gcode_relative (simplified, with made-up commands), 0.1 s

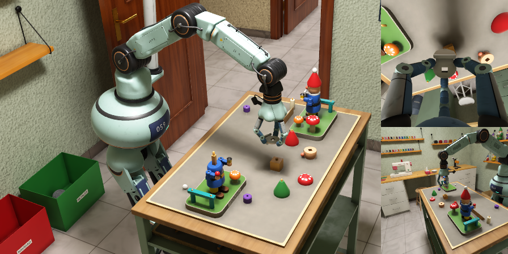R 627 -99 141, 1 -1 -100, 81 58 0, 42, tips 0 -29 146, 26 14 146, -25 14 146. Base. Camera 1226 -1499 1126, -47 71 -52, 86 51 -9

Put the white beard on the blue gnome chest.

G91 G1 X-5.2 Y-10.2 Z11.2 A0.2 B0.4 C-8.9 S27.6
